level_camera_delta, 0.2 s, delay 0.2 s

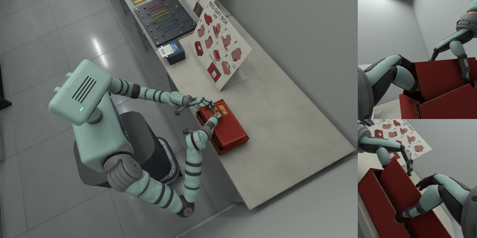R 76 904 351, 25 92 29, 59 -38 71, 68, tips 13 -2 105, 18 78 106, 4 78 105. L 61 900 420, 77 33 -55, -50 84 -20, 18, tips 11 -21 105, 17 -50 106, 3 -52 106. Base. Camera 1859, -10 92 39, 99 11 0

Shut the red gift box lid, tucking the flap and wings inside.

R500503499500500500487t499503500i500501500m500501500 L498504499500500498485t501498500i500503499m500504499 B500500500
